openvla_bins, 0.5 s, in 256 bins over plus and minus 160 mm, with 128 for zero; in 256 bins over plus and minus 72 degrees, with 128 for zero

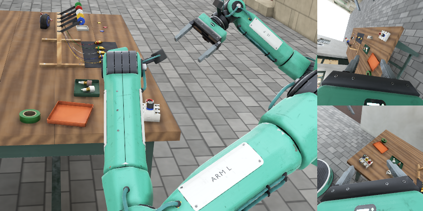R 102 -191 1429, -73 65 -22, -68 -67 30, 100. L -93 -74 1103, -8 2 100, 21 98 0, 65. Camera 657, 9 -90 -43

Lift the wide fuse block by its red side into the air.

55 185 126 161 112 86 232 143 111 187 106 145 191 121
